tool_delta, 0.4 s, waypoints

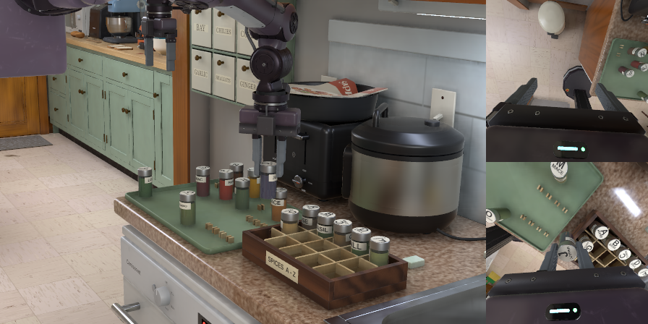R 55 369 1354, 0 100 0, 97 0 -24, 32. L -217 235 1910, 0 100 0, 55 0 -83, 110. Base. Camera 527, 0 25 97, 100 -1 0

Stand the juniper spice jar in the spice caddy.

R430587501499500500490 L500500500 B500500500
